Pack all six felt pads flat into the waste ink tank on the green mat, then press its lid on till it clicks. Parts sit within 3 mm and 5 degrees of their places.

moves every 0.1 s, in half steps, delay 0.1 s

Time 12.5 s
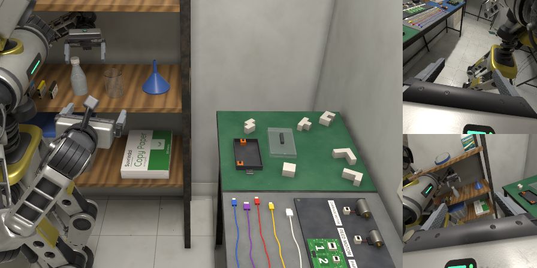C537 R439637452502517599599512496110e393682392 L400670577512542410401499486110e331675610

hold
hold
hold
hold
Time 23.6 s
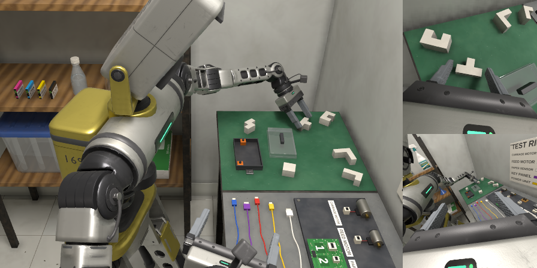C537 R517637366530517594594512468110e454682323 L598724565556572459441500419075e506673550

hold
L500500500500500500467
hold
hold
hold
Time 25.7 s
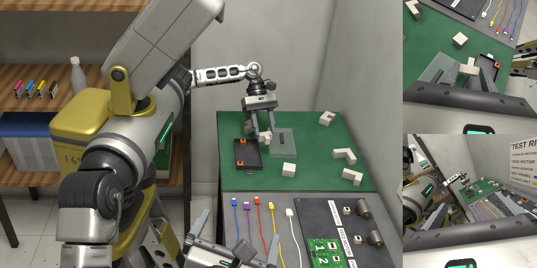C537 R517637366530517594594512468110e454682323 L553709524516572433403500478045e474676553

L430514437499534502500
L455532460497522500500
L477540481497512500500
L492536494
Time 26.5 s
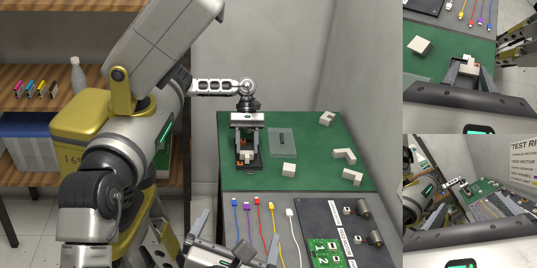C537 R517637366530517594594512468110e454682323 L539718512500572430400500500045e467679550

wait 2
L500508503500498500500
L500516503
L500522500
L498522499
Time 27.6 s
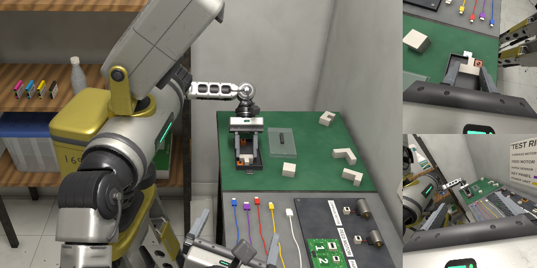C537 R517637366530517594594512468110e454682323 L539723512501572430400500499045e467680549

hold
hold
L501492498
L501478498
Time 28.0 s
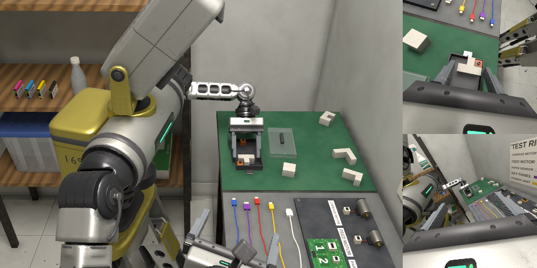C537 R517637366530517594594512468110e454682323 L539723512501572430400500499066e467680549

L509464505500492500500
L524454515500480500500
L550460531502460501489
L582482552504434501500
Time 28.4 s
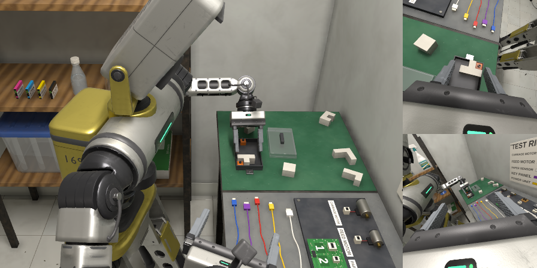C537 R517637366530517594594512468110e454682323 L542716513506572431400500492066e466679550

L604498565506416502500
L611500573505410504500
L613500577503408503500
L610502580506406502500e538512498
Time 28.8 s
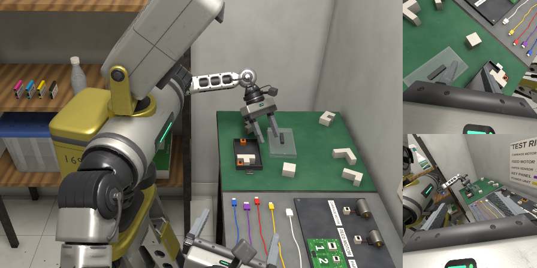C537 R517637366530517594594512468110e454682323 L562714526540575447421499439055e469680549

L609502582505406504500e552510499
L606502582502406504500e570506500
L603500583502406504500e589504496
L600500583503406505500
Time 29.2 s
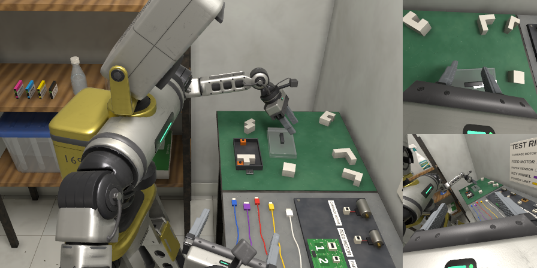C537 R517637366530517594594512468110e454682323 L586714544562577485479499402055e480682550

L591500575502414504500e610478495
L576500562500426503500e600460502
L562500557500434503500e596460494
L557502557500438503500e598480467
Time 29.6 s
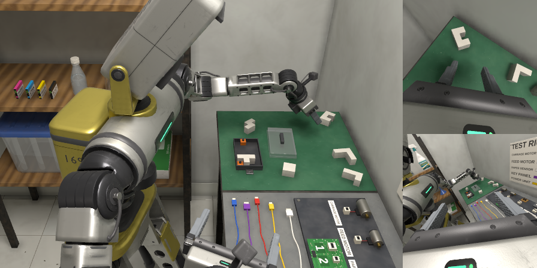C537 R517637366530517594594512468110e454682323 L605714559556579524540499409055e503678549

L556506554500442503500
L551512542499448504500
L533518522500466503500
L514522509502486501500e530488483
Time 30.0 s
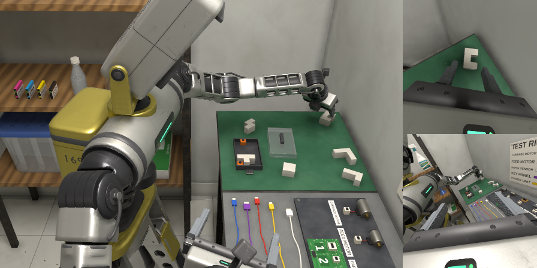C537 R517637366530517594594512468110e453682323 L617716571539581544576499434055e524674538

L503518503502496501500
hold
hold
hold
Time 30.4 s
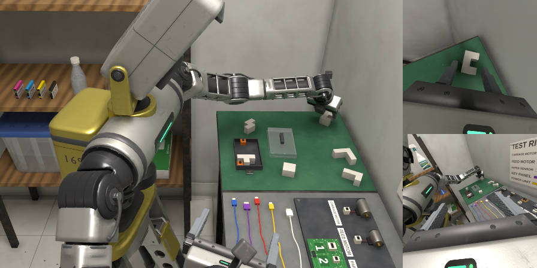C537 R517637366530517594594512468110e454682323 L619719572535581547580500440055e529673535

hold
L498512499
L498522499
L500526497e498500499
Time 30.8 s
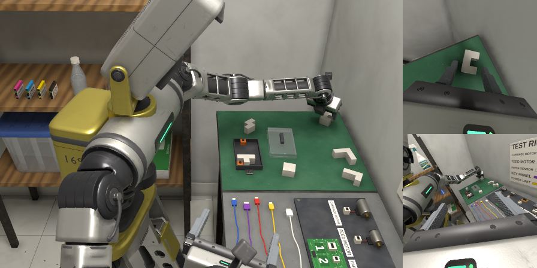C537 R517637366530517594594512468110e454682323 L619720572535581547580501440055e528673535

L501522498e500494503
L499512502
hold
L500502500
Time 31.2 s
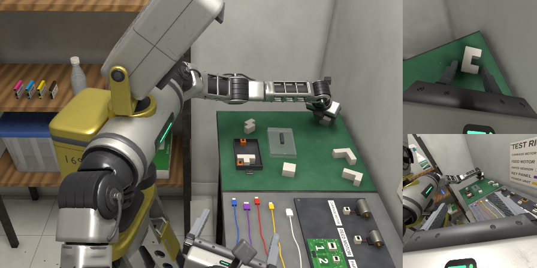C537 R517637366530517594594512468110e454682323 L619724572535581547580500440055e529673535

hold
hold
L500500500500500500473
hold
hold
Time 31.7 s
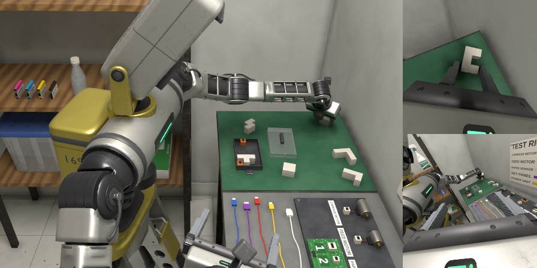C537 R517637366530517594594512468110e454682323 L619724572535581547580500440038e529673535

hold
L500498500
L500486500
L500468500500502500494e495480519
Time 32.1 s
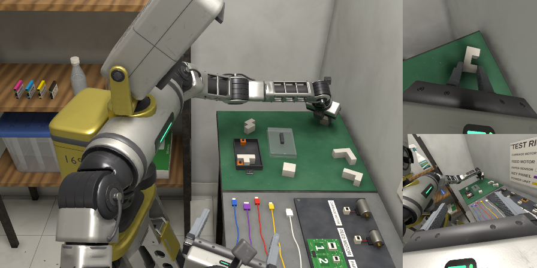C537 R517637366530517594594512468110e454682323 L619724572535581547580500440032e529673535

L498448499e490466531
L493436496498508499500e480464540
L474450481498530499500e443468562
L452470463500554500500e410452584
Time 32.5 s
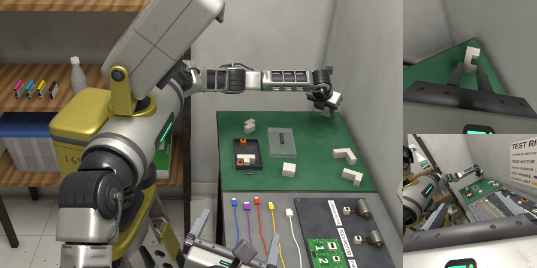C537 R517637366530517594594512468110e454682323 L618712571539581544576499435031e526667541

L441486449500568500500e405408587
L435494441500574500500e424364570
L436500439499572502500e451344540
L444502446497562503500e477362512
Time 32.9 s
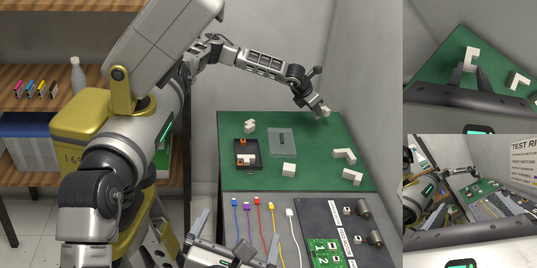C537 R517637366530517594594512468110e454682323 L605710560556580521535501406031e507648559

L450502456499552502500e490398497
L454500462497550500500e495420491
L452500463497548500500e491444492
L457498467501546498500e479474501
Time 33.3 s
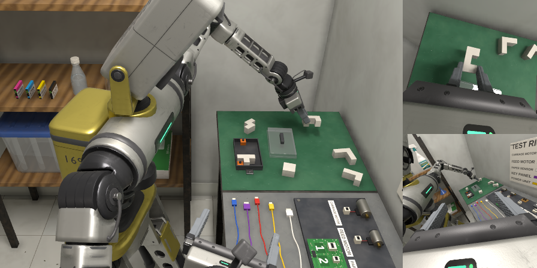C537 R517637366530517594594512468110e454682323 L593710550558581497495500400031e504624559

L460498467501544498500
L458500466500544500500
L457500464499544502500
L449502458500550500500
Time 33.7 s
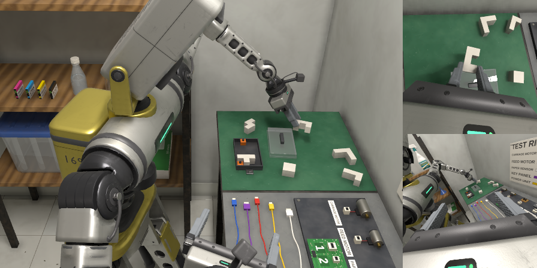C537 R517637366530517594594512468110e454682323 L584710543555581479463500407031e498621560

L434500448500564500500
L421500442500576500500
L407498436500588500500
L397500430500596500500
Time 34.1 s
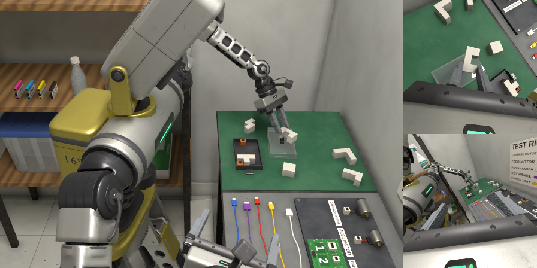C537 R517637366530517594594512468110e454682323 L569710531538581455423500436031e490624562

L402506437500592500500
L414514450500578500500
L443524468499552502500
L473528486499524502500
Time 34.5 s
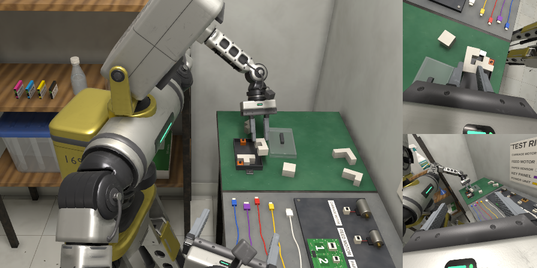C537 R517637366530517594594512468110e454682323 L549712519505581441400500493031e489625563

L493522496500508500500
hold
hold
hold
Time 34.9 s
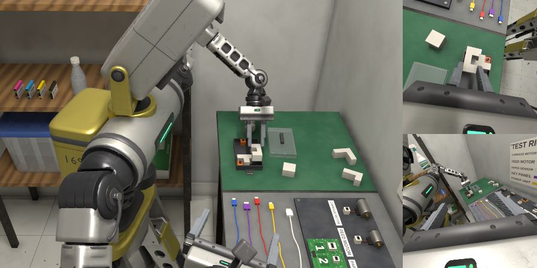C537 R517637366530517594594512468110e454682323 L547716518501581441400500499031e491627563

hold
L499506502
L499516502
L500524500
L500528500
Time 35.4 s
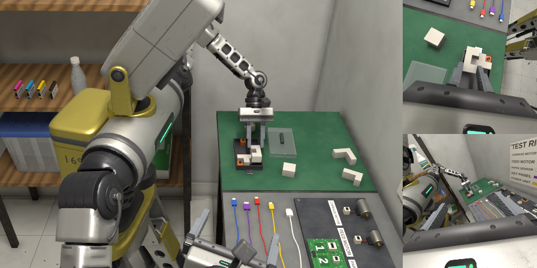C537 R517637366530517594594512468110e454682323 L547718518501581441400500499031e492627563

L499528502
L499522502
L500512500
L500504500502502501500
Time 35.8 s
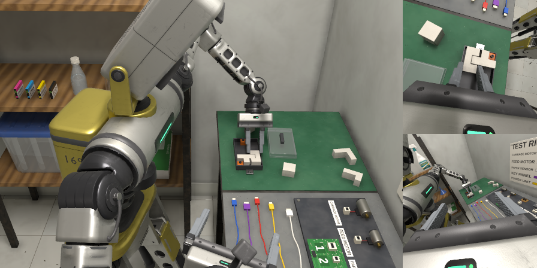C537 R517637366530517594594512468110e454682323 L547723518501581441400500499031e494630563

hold
L500502500500500500500
hold
hold
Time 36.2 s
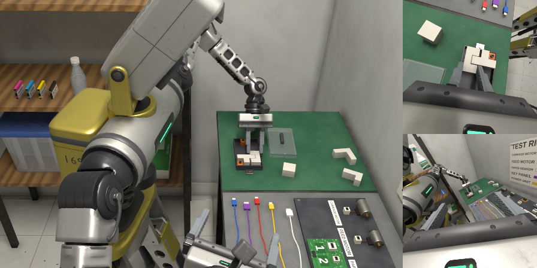C537 R517637366530517594594512468110e454682323 L547723518500581441400500500031e495630562

L500502500500500500515
hold
hold
hold
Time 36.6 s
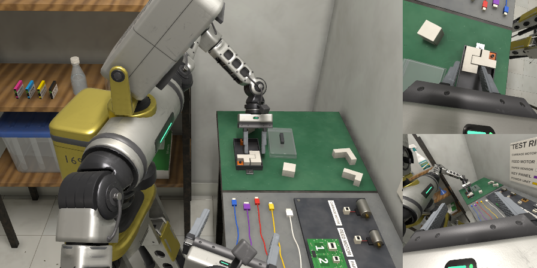C537 R517637366530517594594512468110e454682323 L547723518500581441400500500046e495630562

L500498500
L500488500
L501474498500498500500
L509460495500490500500
L521454487500476500509
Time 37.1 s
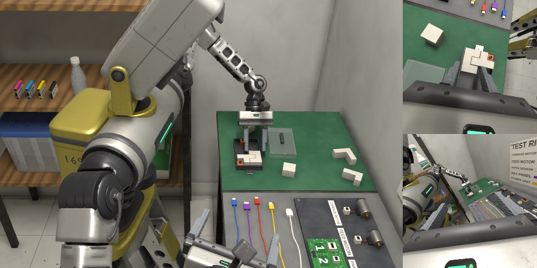C537 R517637366530517594594512468110e454682323 L547719518501581441400500498046e493629563

L540470476500454500500
L552490468500438500500
L547498471500442500500
L535498480500454500500
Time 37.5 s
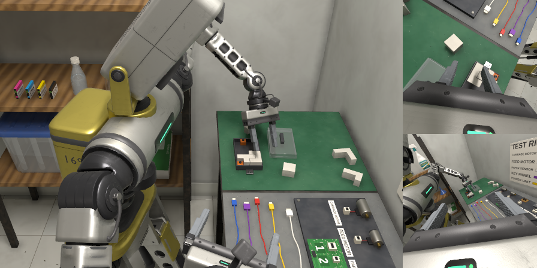C537 R517637366530517594594512468110e454682323 L556714512522581446407500463055e491625562

L531500484500462500500
L530500486500464500500e519498495
L528500485500464500500e522494495
L527500486500466500500
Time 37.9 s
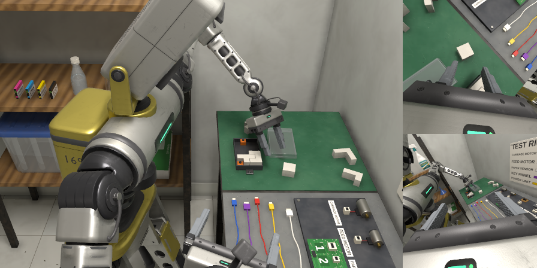C537 R517637366530517594594512468110e454682323 L563714509537581455422501438055e494623562

L521502487499470502500
L520500488499472502500
L522498489500472500500
L523500491501472498500
